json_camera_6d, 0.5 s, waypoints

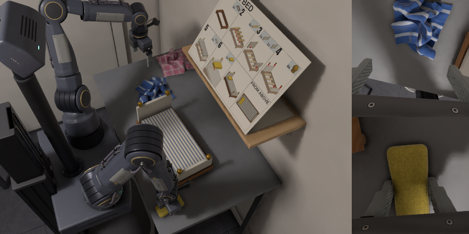R -26 348 1286, 1 51 86, 51 74 -45, 49. L -149 -270 1458, -1 59 81, 58 66 -48, 108. Base. Camera 2019, 1 -59 -81
{"right": {"position": [-0.026, 0.348, 1.286], "rotation": [0.863, -0.439, 0.249, 0.505, 0.739, -0.445], "gripper": 0.049}, "left": {"position": [-0.149, -0.270, 1.458], "rotation": [0.812, -0.466, 0.352, 0.584, 0.657, -0.477], "gripper": 0.108}, "base": [0.000, 0.000, 0.000]}

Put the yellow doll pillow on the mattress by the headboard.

{"right": {"position": [-0.026, 0.348, 1.286], "rotation": [0.863, -0.441, 0.246, 0.505, 0.738, -0.447], "gripper": 0.043}, "left": {"position": [-0.149, -0.269, 1.458], "rotation": [0.812, -0.466, 0.352, 0.584, 0.657, -0.477], "gripper": 0.108}, "base": [0.000, 0.000, 0.000]}
